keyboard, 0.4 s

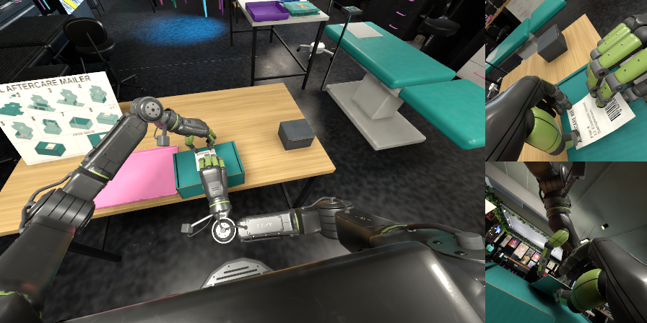R -122 504 346, -25 40 88, -11 -92 39, 20, tips 16 29 124, 21 64 125, 4 65 126, -12 65 121, -28 67 110. L -142 504 418, 4 100 2, -93 4 -36, 33, tips 15 -23 124, 21 -71 125, 4 -71 125, -13 -72 122, -27 -74 109. Base. Head -11 54. Camera 1430, 0 81 58, 100 0 0

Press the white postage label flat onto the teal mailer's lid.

R> x1 thumb -1 1 0 L> d1 f6
